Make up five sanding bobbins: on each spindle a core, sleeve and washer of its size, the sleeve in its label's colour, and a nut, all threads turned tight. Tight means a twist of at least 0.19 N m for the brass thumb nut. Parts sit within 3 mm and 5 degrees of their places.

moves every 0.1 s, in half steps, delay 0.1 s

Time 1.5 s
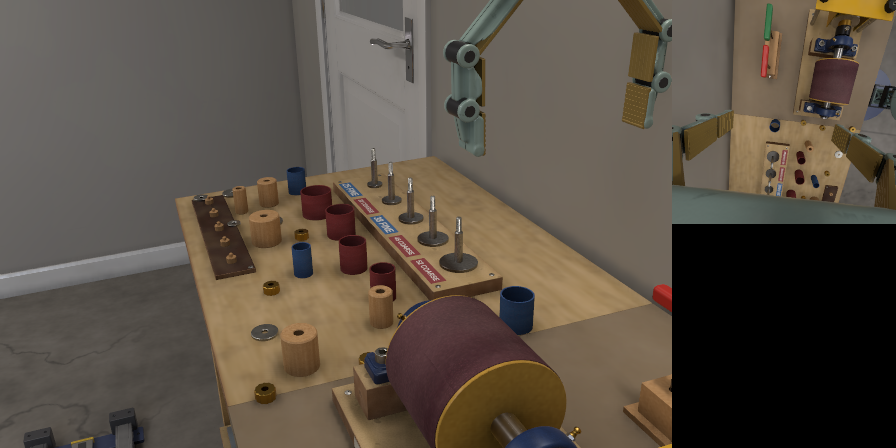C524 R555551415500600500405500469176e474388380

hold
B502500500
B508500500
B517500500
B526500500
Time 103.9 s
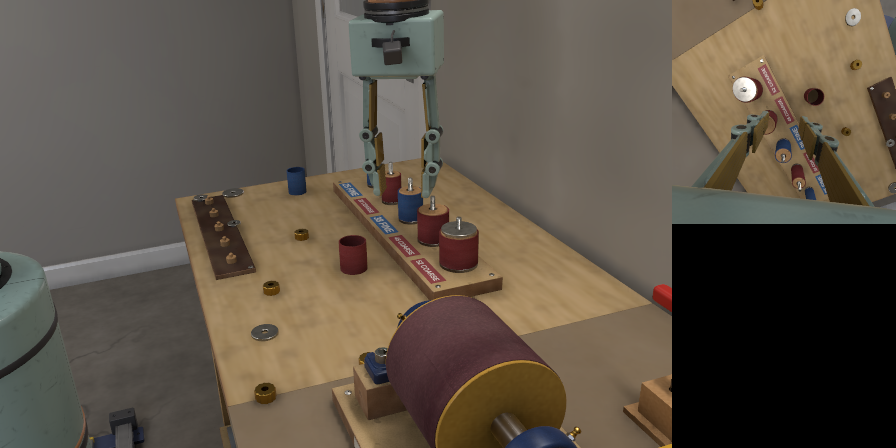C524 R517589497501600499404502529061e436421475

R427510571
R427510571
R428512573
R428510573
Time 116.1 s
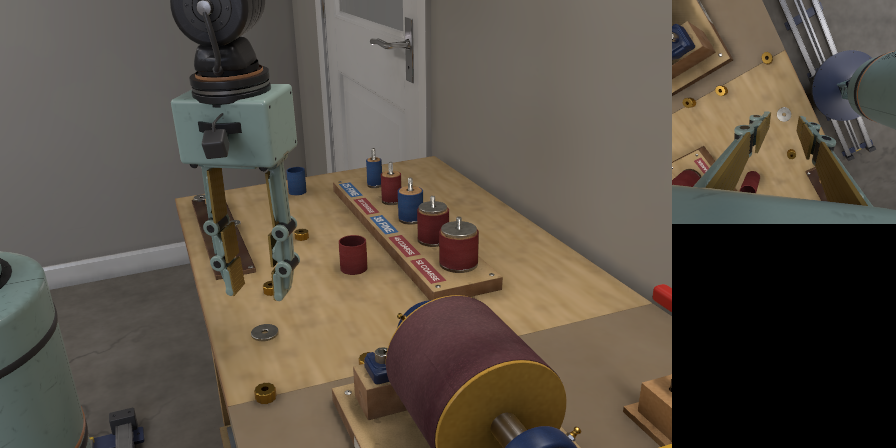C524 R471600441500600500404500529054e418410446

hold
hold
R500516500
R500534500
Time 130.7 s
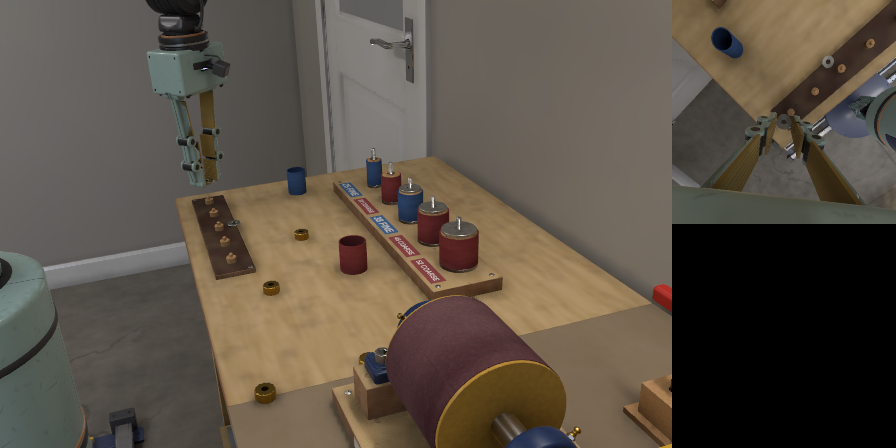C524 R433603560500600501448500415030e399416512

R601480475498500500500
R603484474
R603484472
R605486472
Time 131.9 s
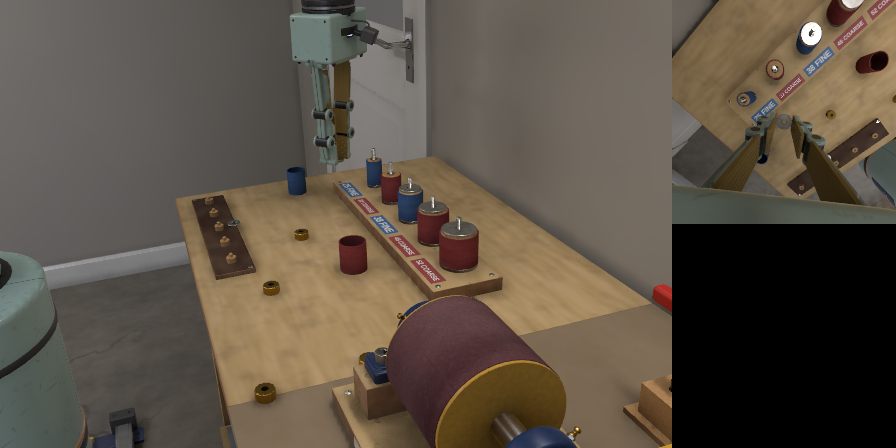C524 R499591544498600500448499415030e430423499

R594492476
R580498479
R558504485
R534504492
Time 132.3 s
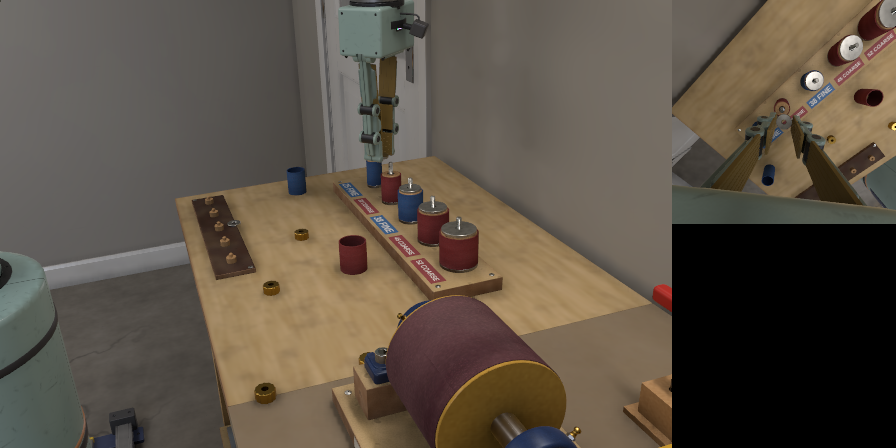C524 R517590539498600500448499415030e439428497

R515504499
hold
hold
hold
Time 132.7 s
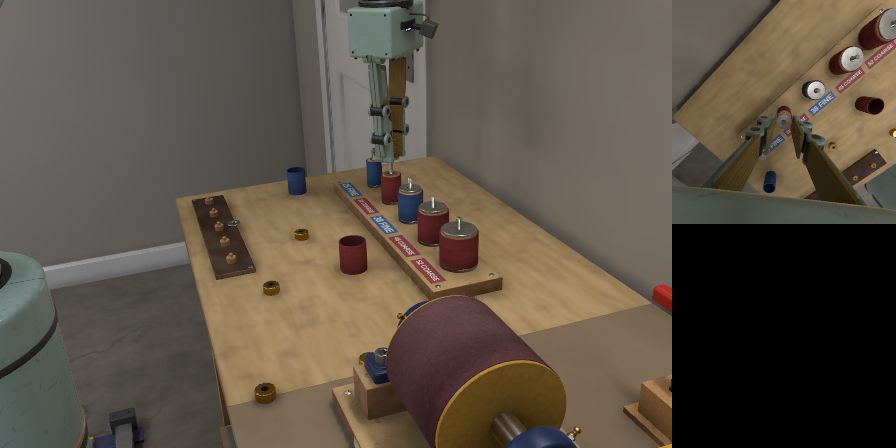C524 R519590539500600500448500415030e440428497

hold
hold
R500502500495500493500
R498502500487500481500
R493500503484500476500
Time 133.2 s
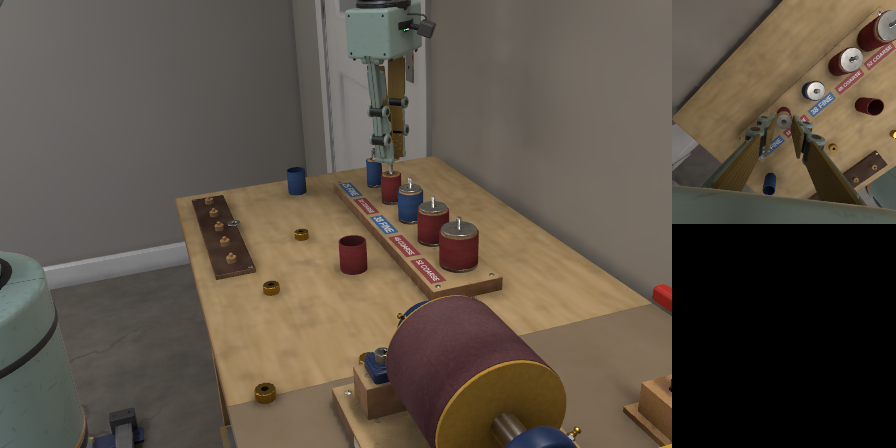C524 R518591539506600496448500415030e438427499

R495502505487500481500
R499508504494500491500
R500510500
R500510500
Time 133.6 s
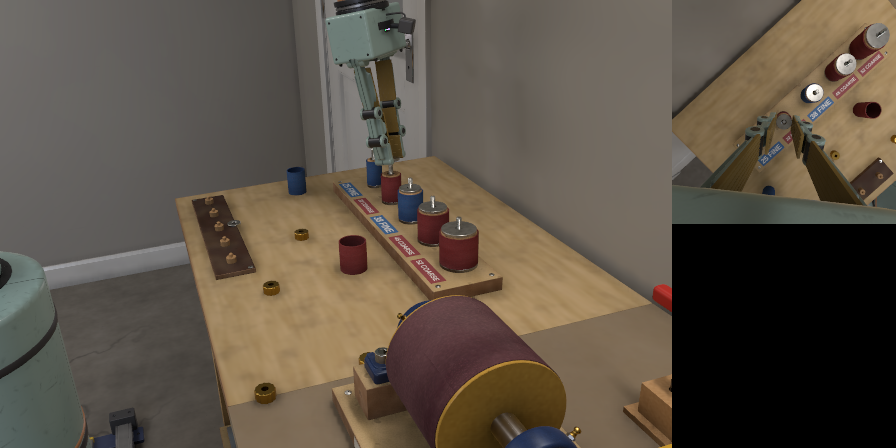C524 R518592539514598490448499415030e434427502

R500510500
R500510500
R500510500
R500510500500500498500
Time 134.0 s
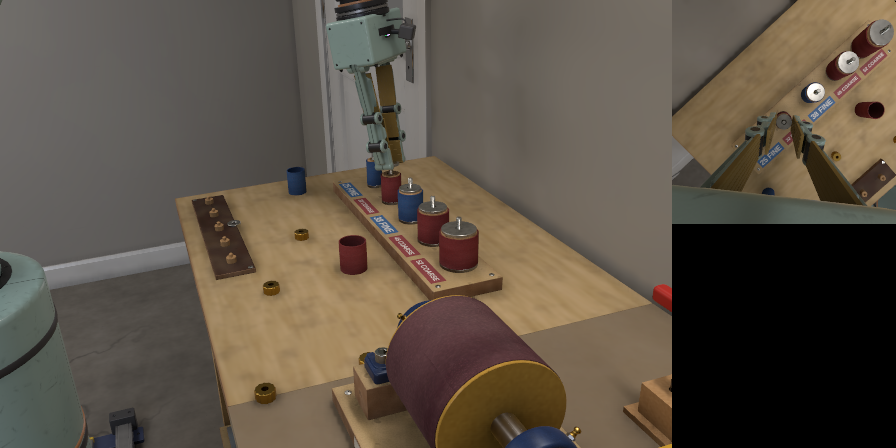C524 R518594539514599491448500415030e435428502

R500512500
R500510500
R500512500
R500510500
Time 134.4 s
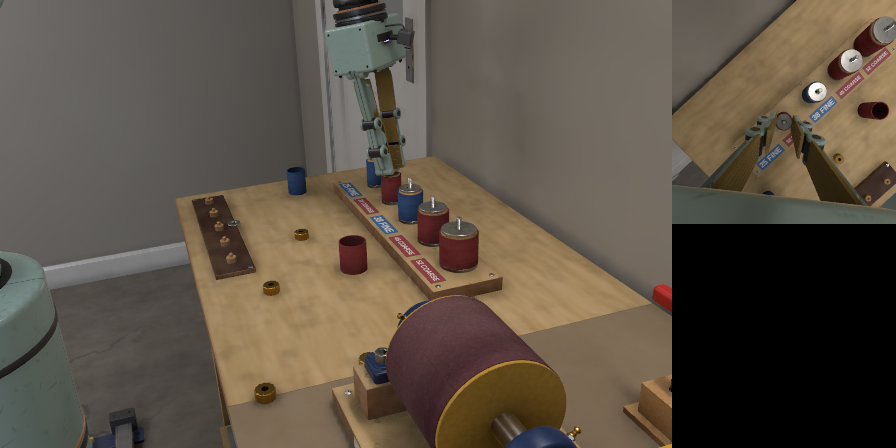C524 R518597539515598491448500415030e436428503

hold
hold
hold
R500500500500500500510
hold
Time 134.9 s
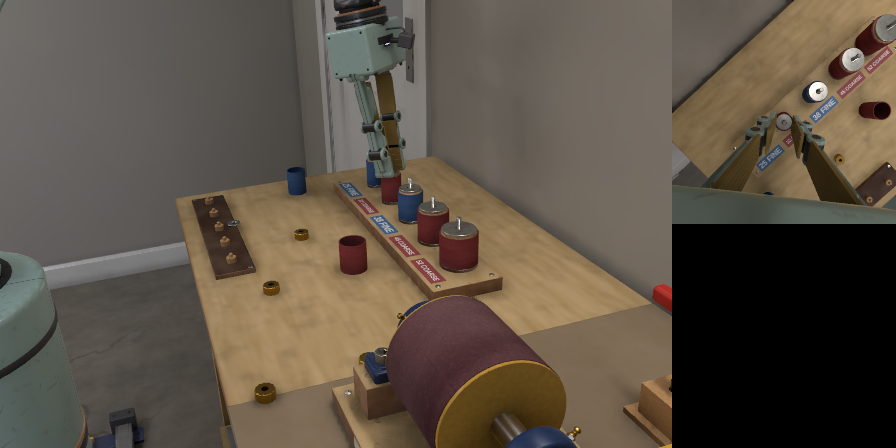C524 R518598539515598491448500415030e437429503

hold
hold
hold
hold
R500490500
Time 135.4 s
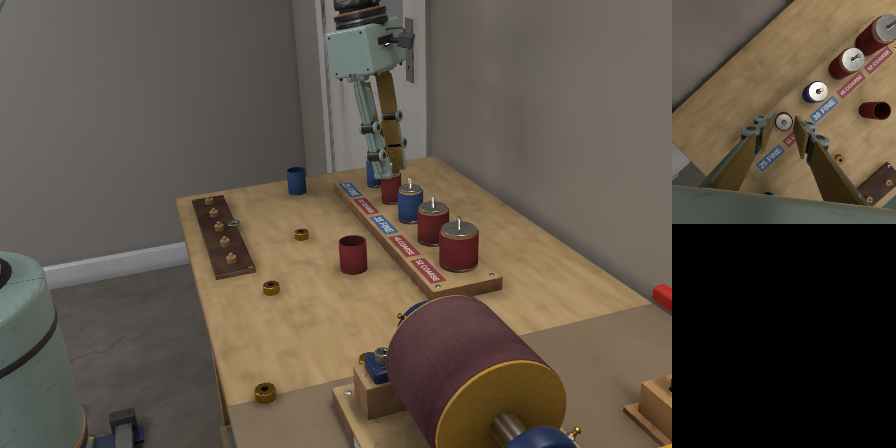C524 R518598539515598491448500415040e437429503

R498472500
R480462498500498502500
R454466495499492504500
R429480490499484504500
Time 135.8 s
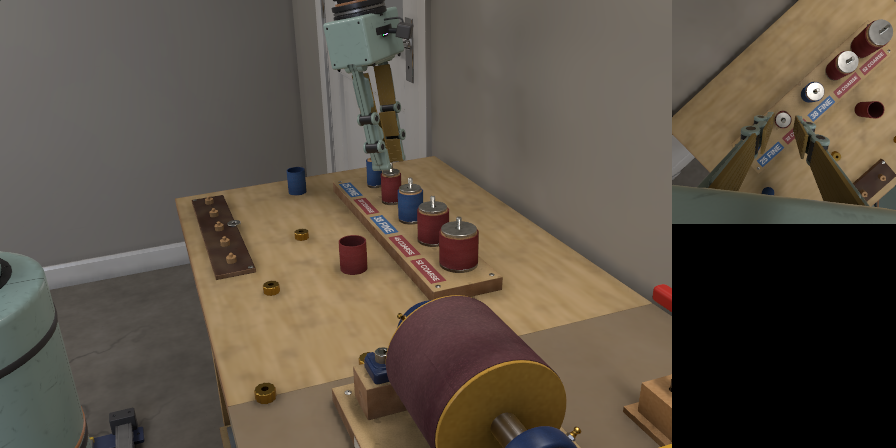C524 R515592539514599491449500414040e431424501

R411500488500476508500
R403514487500470510500
R403518487500468512500
R401516486502466513500
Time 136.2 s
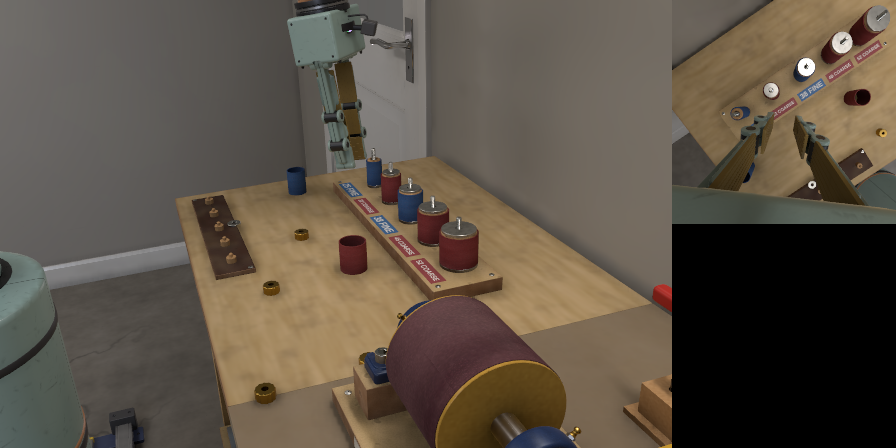C524 R495592536512599494467498406040e421418497

R403518487502468513500
R401518486502468513500
R400518488502468513500
R401518486502468513500
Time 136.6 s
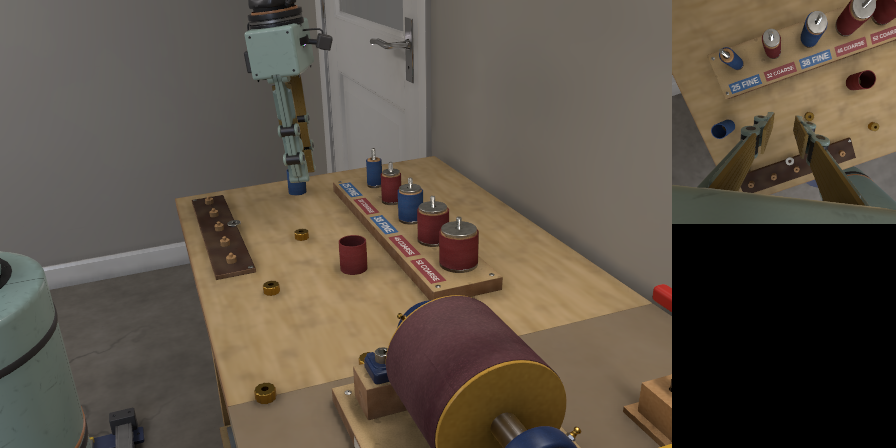C524 R474596533507600497491497400040e413414495

R403518487504468513500
R413516489504474511500
R427512490502484509500
R449510492
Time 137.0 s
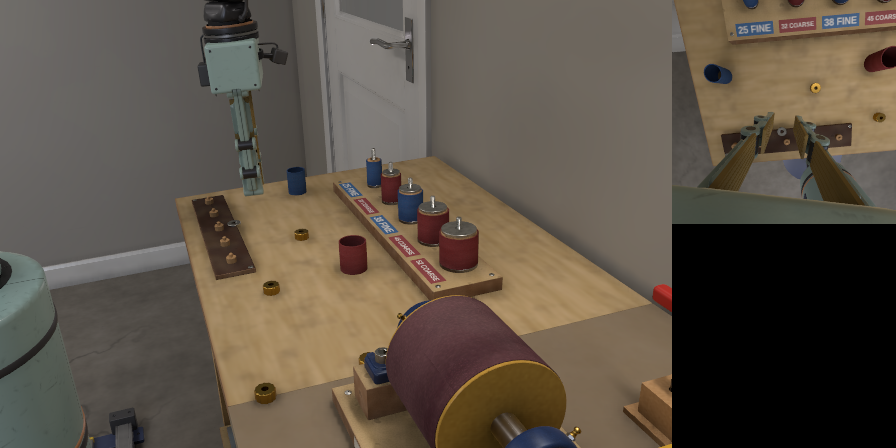C524 R453599530503600500513499401040e406412494

R470506496
R488504500499500504500
hold
hold
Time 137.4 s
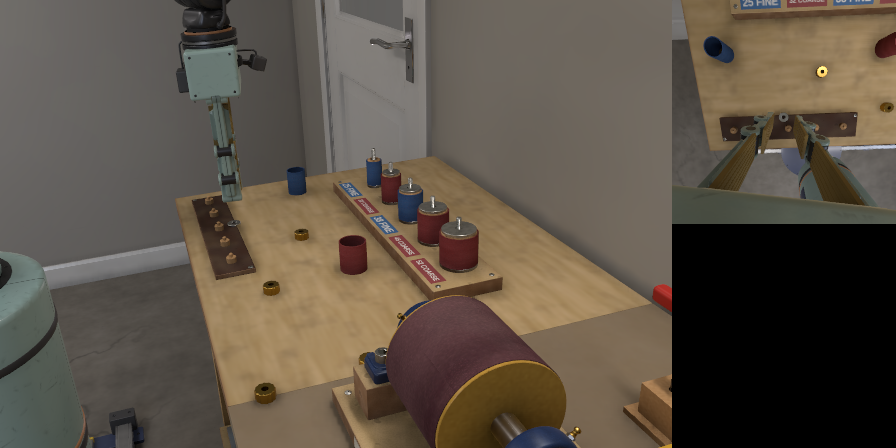C524 R447601529501600500515499401040e405411494

hold
hold
hold
R500500500500500500495
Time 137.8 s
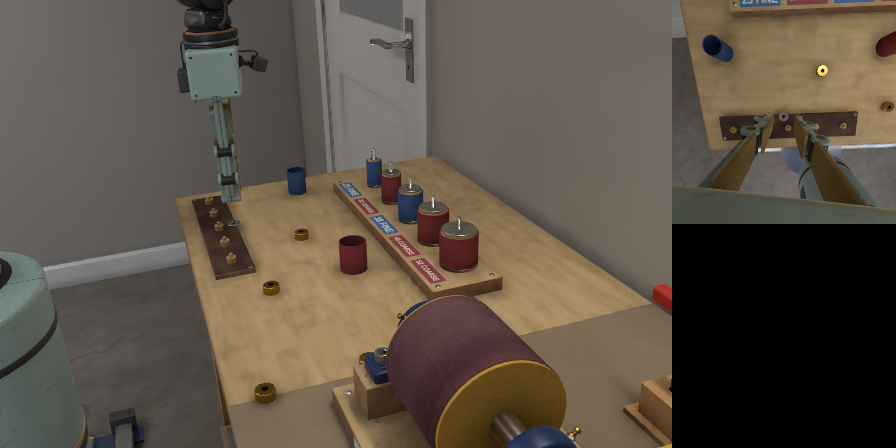C524 R448601529500600500514500401040e406411494

hold
hold
hold
R500506500
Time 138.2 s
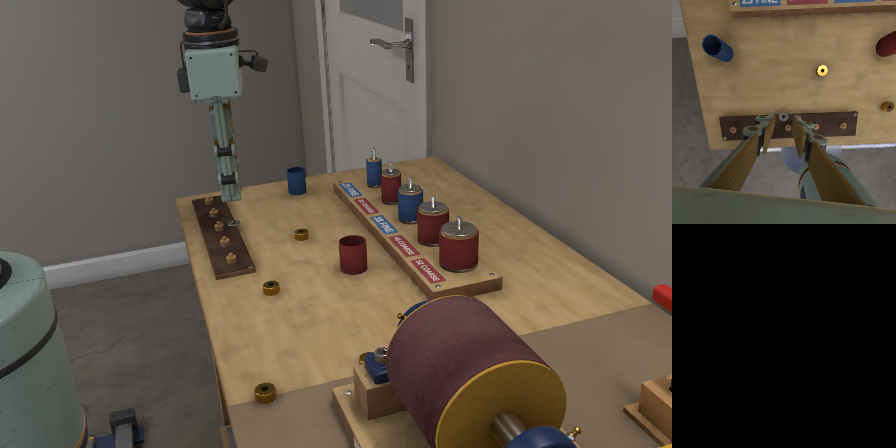C524 R448601529500600500514500401035e406411494

R500520500
R500538500
R500550500
R500550500
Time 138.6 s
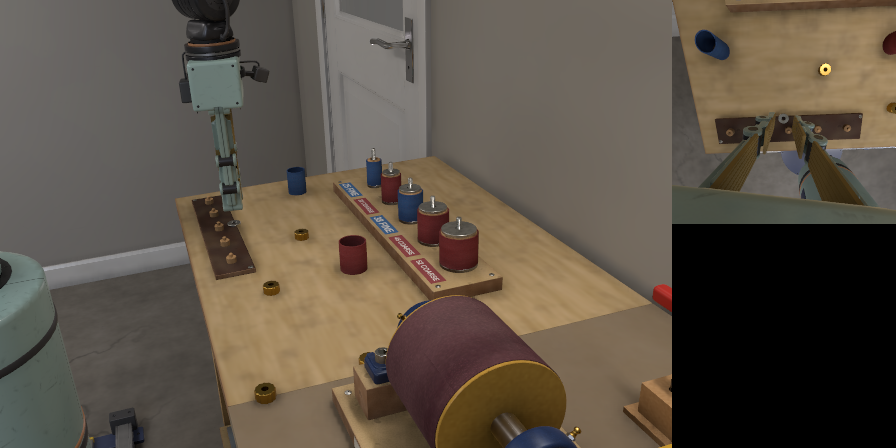C524 R448608529500600499514499401035e412415499

R500540500
R500526500
R498514498
R500506500
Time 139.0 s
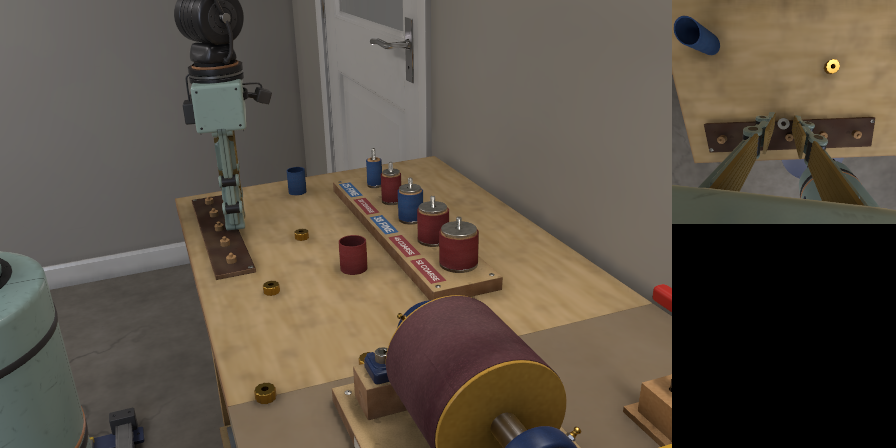C524 R448614529500600499514499401035e417419504

hold
hold
R500502500500500500500
hold
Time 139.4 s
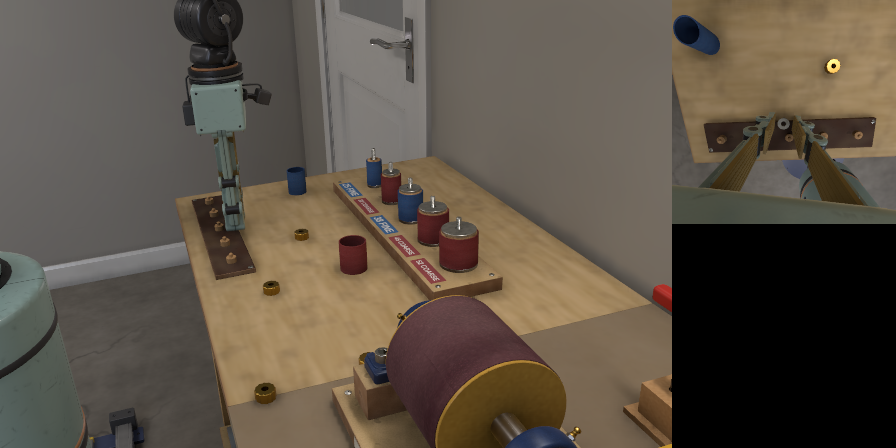C524 R448615529500600500515500401035e417419504

hold
R500502500500500500490
R500502500500500500490
R500502500500500500490
R500502500500500500490
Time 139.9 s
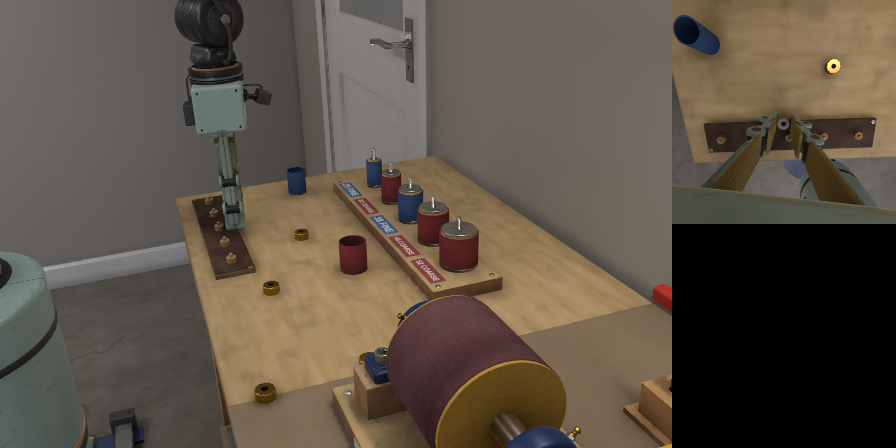C524 R448615529500600500515500401025e417419504

hold
hold
hold
hold
R500490500500500500494
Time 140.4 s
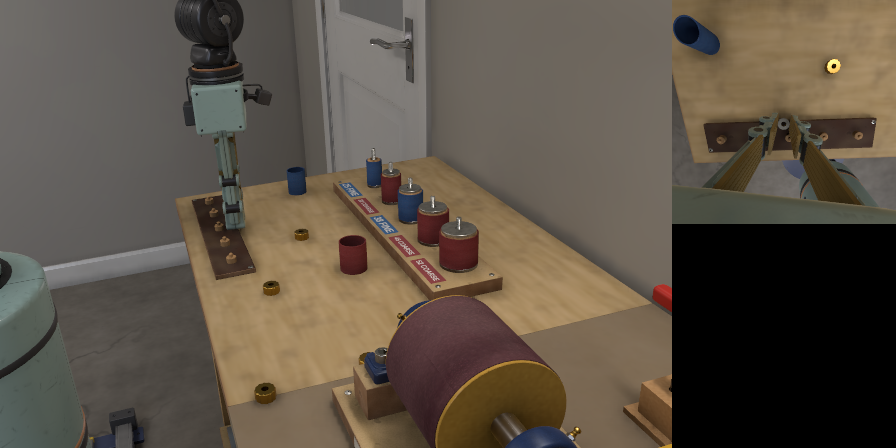C524 R448615529500600500515500401023e417419504

R500472500
R511452506
R535440517
R562444529
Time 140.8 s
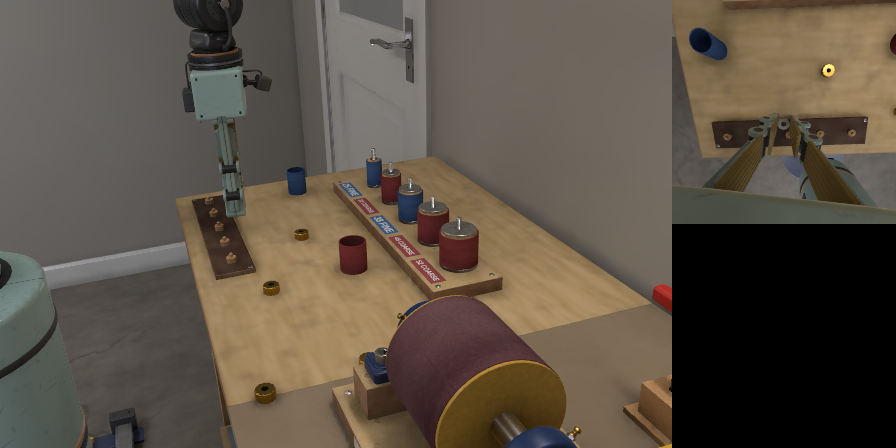C524 R451605531500600500515500401023e411414498

R582460537
R593474543
R597478546
R597478546
